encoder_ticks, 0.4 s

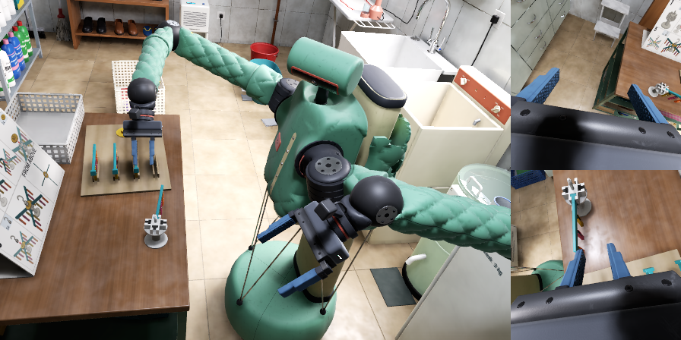R joints 103 38 -91 121 -72 51 -8, 607 77 985, 0 64 -77, 100 -1 0, 36. L joints 73 137 -44 131 -66 54 13, 361 643 1193, 78 7 -62, 11 -99 2, 110. Torso joints 482. Base. Camera 560 1080 1770, -23 -75 -62, -97 19 13
3223,2484,1013,3430,1225,2631,1956,36,2874,3609,1553,3544,1296,2665,2192,110,482,0,0,2048

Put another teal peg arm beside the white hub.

3176,2568,1043,3412,1296,2691,1789,36,2874,3609,1551,3544,1296,2665,2192,110,482,0,0,2048
